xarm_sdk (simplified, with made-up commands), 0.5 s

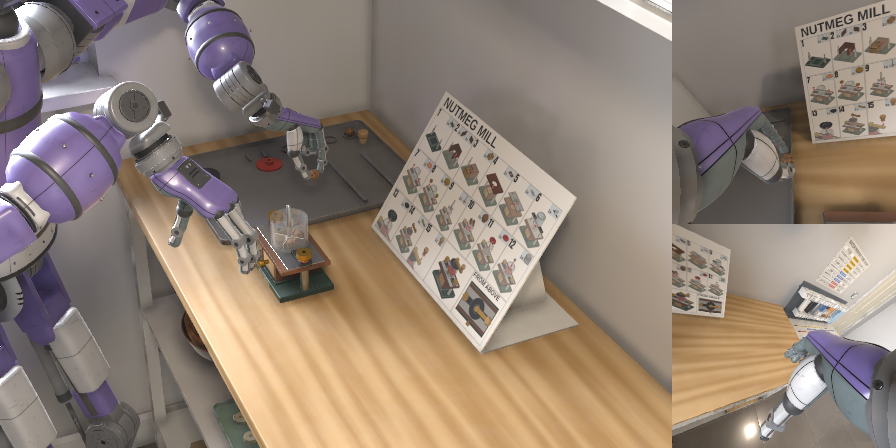R 457 -155 315, 0 0 -100, 100 0 0, 96, tips 15 -12 123, 21 106 124, 4 106 125, -13 107 122. L 377 393 131, 28 -14 -95, -44 -90 0, 8, tips 15 -31 125, 16 -64 125, 6 -44 66, -10 -42 59. Base. Camera 1050 -1220 1120, -31 79 -54, 93 36 0
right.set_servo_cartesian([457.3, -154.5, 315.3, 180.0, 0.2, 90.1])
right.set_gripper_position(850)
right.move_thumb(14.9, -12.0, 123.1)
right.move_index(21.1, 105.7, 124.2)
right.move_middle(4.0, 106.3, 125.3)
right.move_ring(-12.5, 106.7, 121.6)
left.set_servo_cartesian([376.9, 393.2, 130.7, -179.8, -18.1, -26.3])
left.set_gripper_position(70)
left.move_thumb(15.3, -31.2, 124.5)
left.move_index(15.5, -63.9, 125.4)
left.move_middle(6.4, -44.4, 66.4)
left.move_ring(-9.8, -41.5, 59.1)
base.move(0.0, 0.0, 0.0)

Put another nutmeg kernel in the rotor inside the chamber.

right.set_servo_cartesian([457.3, -154.5, 315.3, 179.9, 0.1, 90.1])
left.set_servo_cartesian([379.2, 271.4, 144.2, -180.3, -18.1, -42.9])
left.set_gripper_position(0)
left.move_thumb(15.2, -36.6, 123.2)
left.move_index(16.1, -58.6, 124.1)
left.move_middle(6.4, -44.5, 66.5)
left.move_ring(-9.8, -41.0, 59.6)
base.move(0.0, -0.1, 0.0)
